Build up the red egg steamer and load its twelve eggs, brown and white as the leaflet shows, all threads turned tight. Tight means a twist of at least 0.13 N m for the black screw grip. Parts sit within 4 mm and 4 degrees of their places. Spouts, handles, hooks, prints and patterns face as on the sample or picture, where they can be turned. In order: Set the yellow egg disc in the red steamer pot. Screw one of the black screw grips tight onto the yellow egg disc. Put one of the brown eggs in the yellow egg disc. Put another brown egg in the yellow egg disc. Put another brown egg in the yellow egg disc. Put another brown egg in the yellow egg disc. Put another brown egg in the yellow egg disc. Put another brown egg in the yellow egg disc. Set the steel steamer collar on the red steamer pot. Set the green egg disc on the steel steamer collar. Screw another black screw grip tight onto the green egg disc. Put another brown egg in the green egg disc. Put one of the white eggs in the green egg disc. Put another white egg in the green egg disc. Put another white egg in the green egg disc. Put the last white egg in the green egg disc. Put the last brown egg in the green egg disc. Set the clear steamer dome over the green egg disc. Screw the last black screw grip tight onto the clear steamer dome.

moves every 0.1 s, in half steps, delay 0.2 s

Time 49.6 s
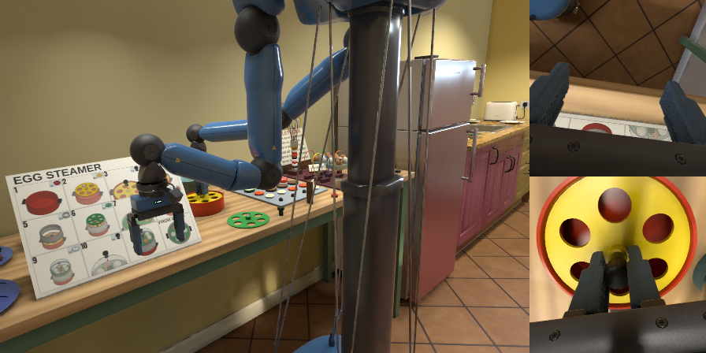C515 R432597559500600500420500560023e510525549 L432590432500600500422500437094e497557471

R503508499500594500500
R503506499500576500500
R501504498500544500500
R501502498500516500510
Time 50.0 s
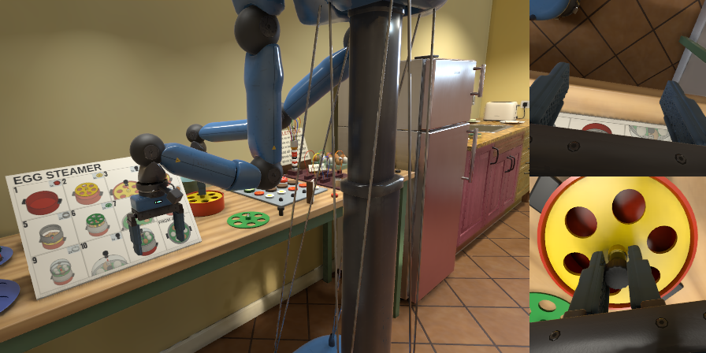C515 R432597559500600500482500598023e510525549 L432590432500600500422500437094e497557471

hold
hold
hold
hold
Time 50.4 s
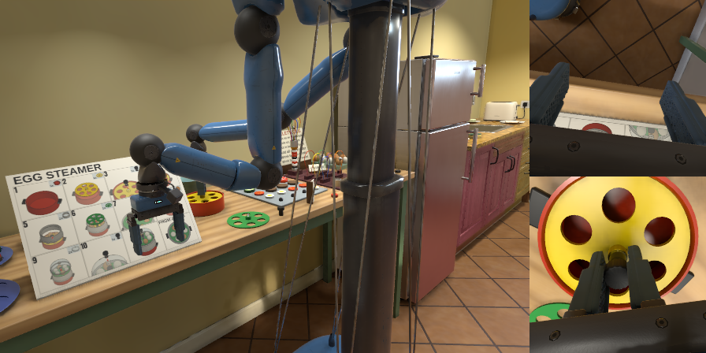C515 R432597559500600500495500600023e511525549 L432590432500600500422500437094e497557471

hold
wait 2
R500498500500468500500
R500498500500432500500
R500500500500410500500
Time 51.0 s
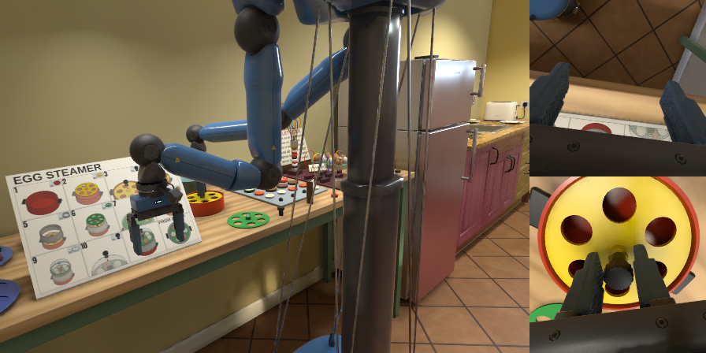C515 R433598559500600500495500600033e511525548 L432590432500600500422500437094e497557471

R502500501500398500500
R500500500500392500500
R500500500500390500500
R500498500500390500500
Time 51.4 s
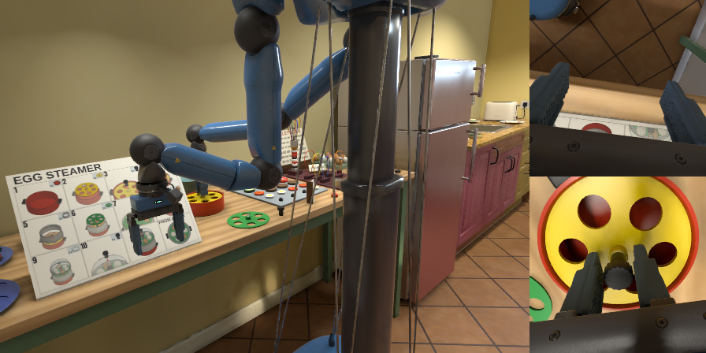C515 R433598559500600500436500577033e511525548 L432590432500600500422500437094e497557471

R500500500500390500500
R500500500500390500500
R500500500500390500500
R502500501501390498500
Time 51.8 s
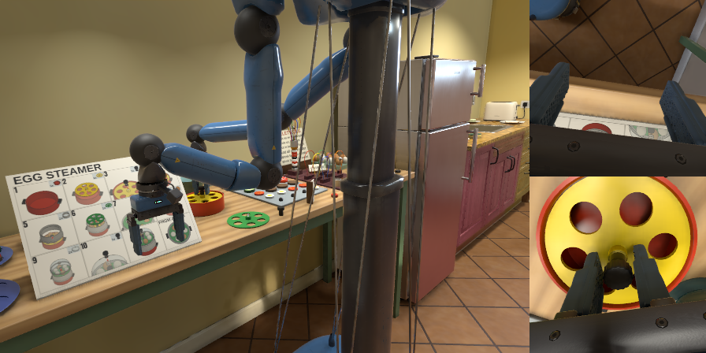C515 R432597559500600500401500513033e511525548 L432590432500600500422500437094e497557471

R502500501501390498500
R500498500498390499500
R500498500498390499500
R500500500500390500500
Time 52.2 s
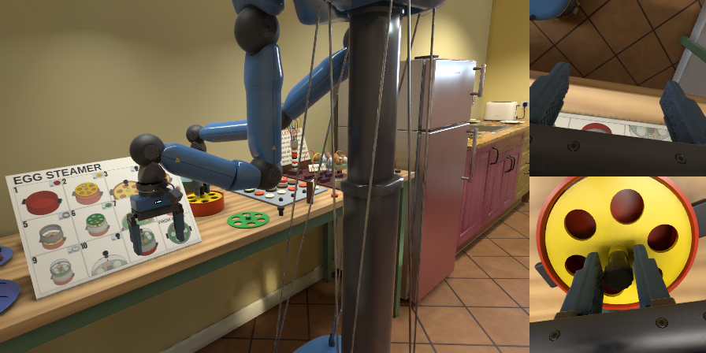C515 R433598559500600501432500427033e511525548 L432590432500600500422500437094e497557471

R500500500500390500500
R500500500500390500500
R500498500500392500500
R500500500500390500500
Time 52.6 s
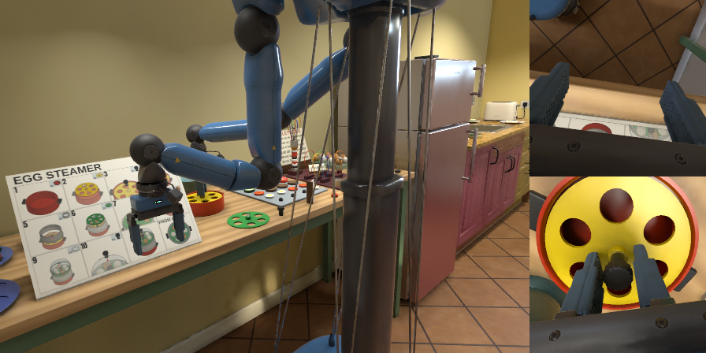C515 R432598559500600500500500400033e510525549 L432590432500600500422500437094e497557471

R500500500500390500500
R500498500500390500500
R500498500500390500500
R500500500500390500500
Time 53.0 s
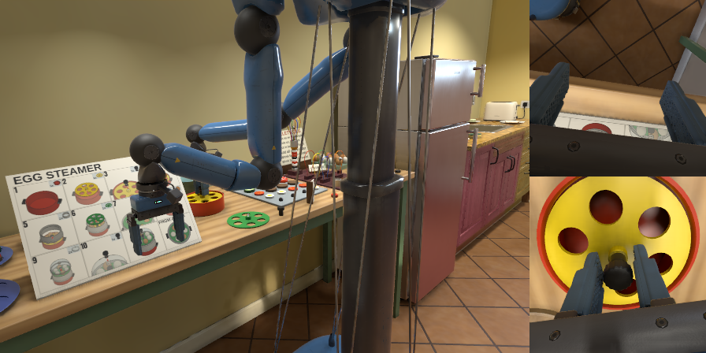C515 R432598559500600500581500442033e510524549 L432590432500600500422500437094e497557471

R500500500500390500500
R500500500500390500500
R501500498500394500500
R501500498500406500500
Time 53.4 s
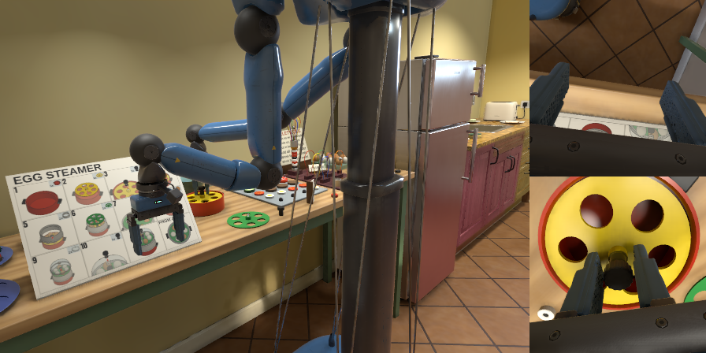C515 R432598559500600500597500522033e510524549 L432590432500600500422500437094e497557471

R500498500500422500467
R500498500500456500500
R500500500500486500500
hold
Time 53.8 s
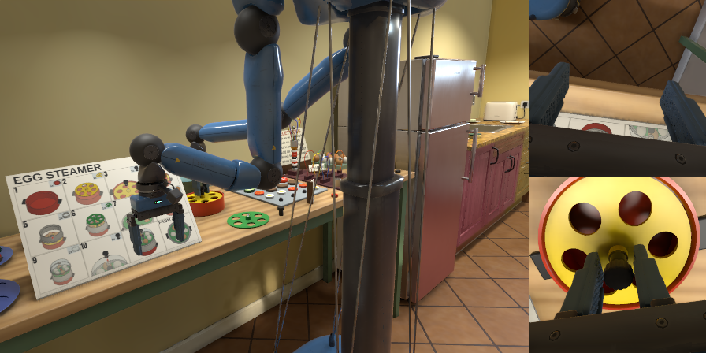C515 R432598559500600501558499581033e510525548 L432590432500600500422500437094e497557471

hold
hold
hold
R502502501
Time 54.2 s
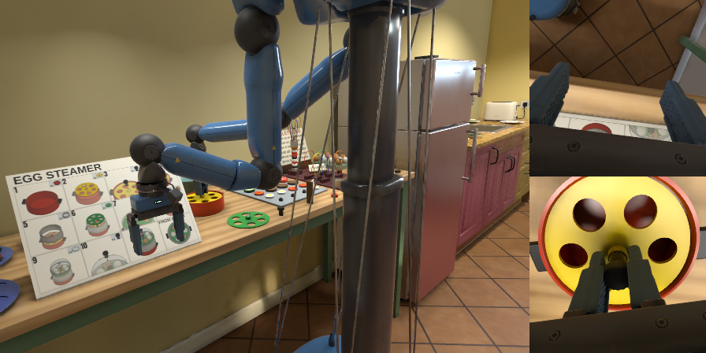C515 R432598559500600501553499585023e510525548 L432590432500600500422500437094e497557471

R502506501
hold
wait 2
R502506501498532499500
R502506501500568500500
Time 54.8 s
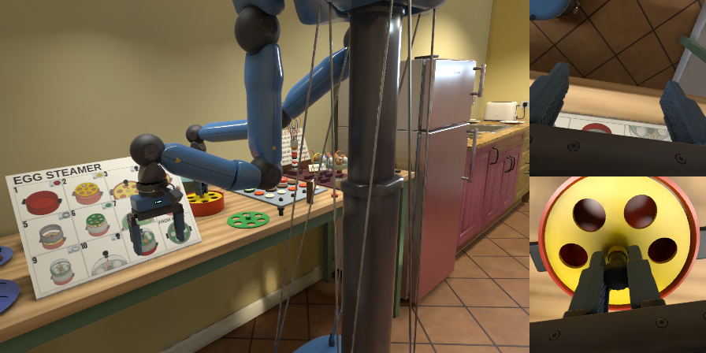C515 R432598559500600501553499585023e510524548 L432590432500600500422500437094e497557471

R502506501500590500500
R502506501500604500500
R502506501500610500500
R502506501500612500500
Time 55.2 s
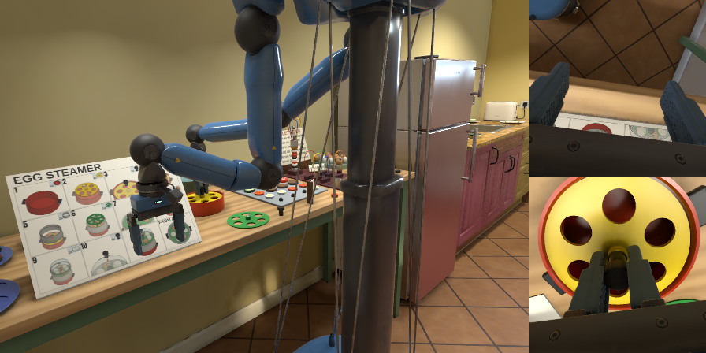C515 R432598559500600500584500555023e510524549 L432590432500600500422500437094e497557471

R502506501500612500500
R502506501500612500500
R502506501500612500500
R502506501502610501500
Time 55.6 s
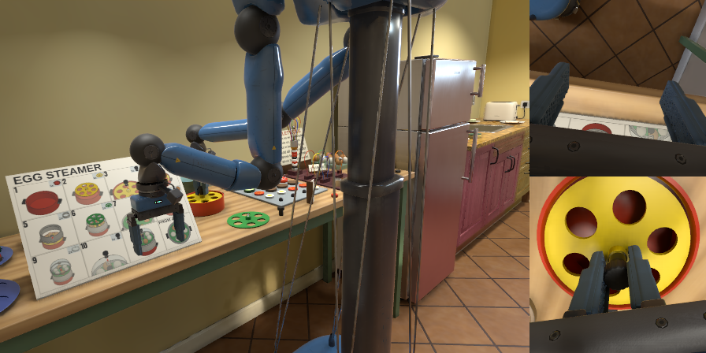C515 R432598559500600500593500464023e510524549 L432590432500600500422500437094e497557471

R502506501502610501500
R502506501500612500500
R502506501502612501500
R502506501502612501500
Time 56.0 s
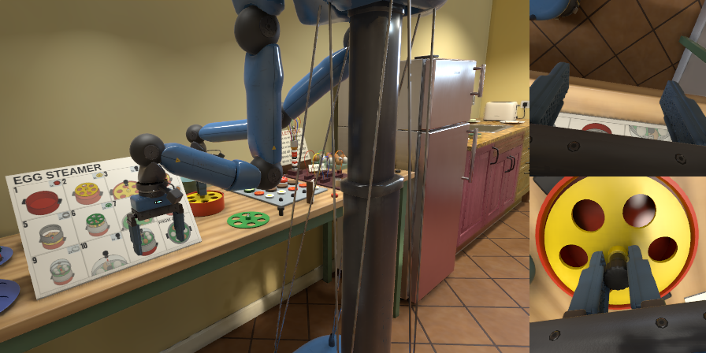C515 R432598559500600500535500406023e510524549 L432590432500600500422500437094e497557471

R502506501500612500500
R502506501501612498500
R502506501501610498500
R502506501501610498500
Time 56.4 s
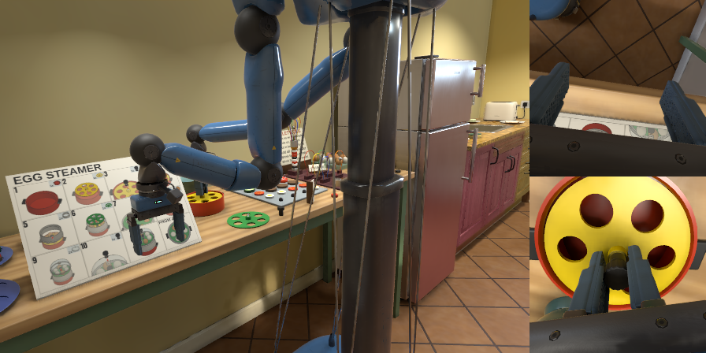C515 R432598559500600499462499408023e510525549 L432590432500600500422500437094e497557471

R504506502501612498500
R504506502501612498500
R504506502501612498500
R504506502501612498500
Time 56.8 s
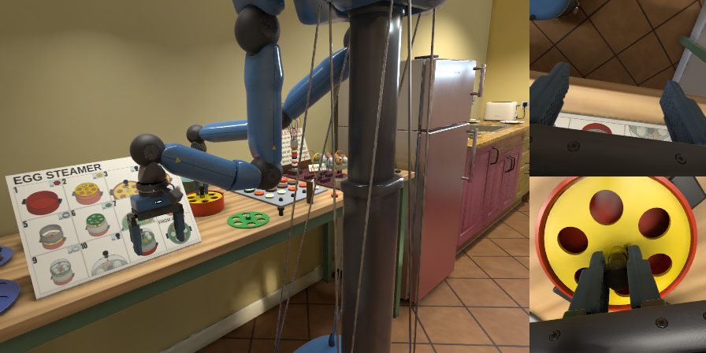C515 R432598559500600500405499467023e510525549 L432590432500600500422500437094e497557471

R504506502501612498500
R504506502501610498500
R504506502500610500500
R504506502500610500500
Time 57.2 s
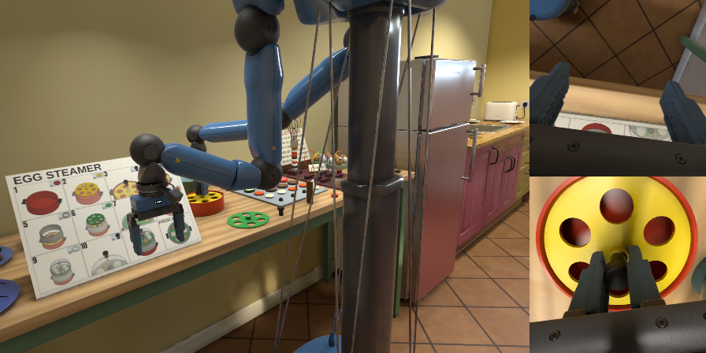C515 R432598559500600500419499558023e511525549 L432590432500600500422500437094e497557471

R504506502499598497500
R502506501498578499500
R502504501500546500500
R502502501498516499510
